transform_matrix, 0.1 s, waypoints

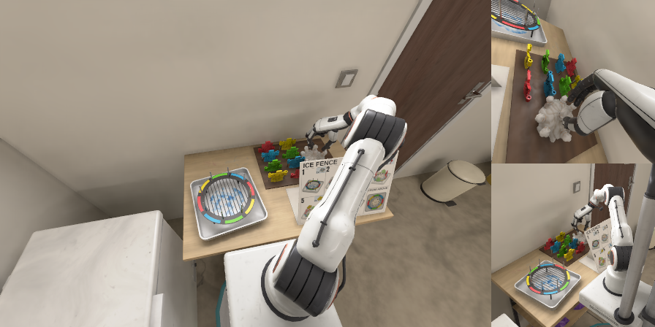R 620 -359 941, -1 0 -100, 59 81 0, 40, tips 22 36 177, 33 97 178, 9 97 178, -14 57 94, -30 55 84. Base. Camera 17 140 1635, 62 -12 -77, -18 -98 0
matrix: -0.806 0.592 -0.006 0.620 0.592 0.806 0.001 -0.359 0.005 -0.003 -1.000 0.941; gripper: 0.040; thumb: 0.022 0.036 0.177; index: 0.033 0.097 0.178; middle: 0.009 0.097 0.178; ring: -0.014 0.057 0.094; little: -0.030 0.055 0.084
base: 0.000 0.000 0.000

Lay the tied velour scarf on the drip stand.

matrix: -0.810 0.587 -0.010 0.621 0.587 0.810 0.006 -0.359 0.012 -0.001 -1.000 0.935; gripper: 0.036; thumb: 0.022 0.040 0.177; index: 0.033 0.094 0.178; middle: 0.009 0.095 0.178; little: -0.029 0.055 0.084
